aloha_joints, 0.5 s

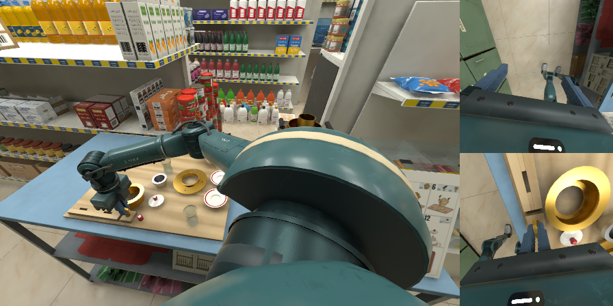R joints 71 33 -86 68 -102 78 17, 555 -225 861, 0 0 -100, 33 -94 0, 7. L joints -35 126 35 95 118 -83 24, 452 369 1133, 0 0 -100, 0 -100 0, 110. Torso joints 446. Base. Head -63 38. Camera 69 -77 1386, 36 -70 -62, -89 -46 0
[-0.606, 2.192, 0.615, 1.654, 2.064, -1.451, 0.418, 1.00, 1.244, 0.574, -1.505, 1.189, -1.786, 1.367, 0.289, 0.06, 0.446, 0.000, 0.000, 0.000, -1.098, 0.663]

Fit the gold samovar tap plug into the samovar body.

[-0.604, 2.192, 0.615, 1.656, 2.063, -1.452, 0.420, 1.00, 1.288, 0.653, -1.487, 1.310, -1.766, 1.429, 0.324, 0.00, 0.446, 0.000, 0.000, 0.000, -1.096, 0.663]
